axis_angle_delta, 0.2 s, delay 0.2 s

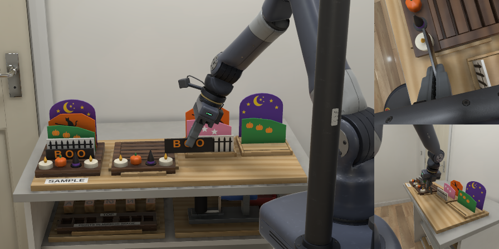R 482 213 93, 13 41 -90, 95 -31 0, 3. Camera -976 774 708, 88 -33 -34, -36 -93 -1

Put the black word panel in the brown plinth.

position: 4.9 8.5 -0.4; rotation: 0.94 -0.33 -0.07 0.3; gripper: 0.0
